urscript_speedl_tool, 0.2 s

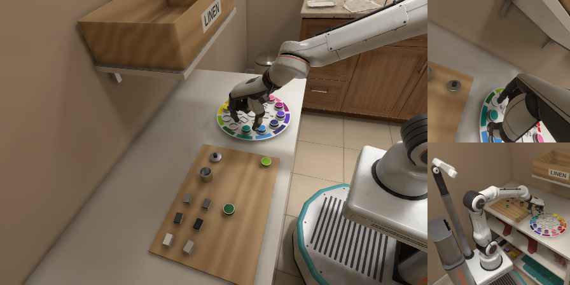R 49 568 627, -1 100 0, -77 -1 64, 35, tips 21 27 177, 21 106 178, 9 62 99, -14 58 85, -31 57 77. Camera 1438, -8 72 69, 99 11 0

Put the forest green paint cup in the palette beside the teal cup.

speedl(in_tool([0.115, -0.055, -0.036, 0.01, 0.00, -0.40]), a=5)
rq_move(178)
set_thumb([0.000, 0.000, 0.000])
set_index([0.000, 0.000, 0.000])
set_middle([-0.001, 0.005, 0.016])
set_ring([0.000, -0.012, 0.016])
set_little([0.002, -0.003, 0.013])
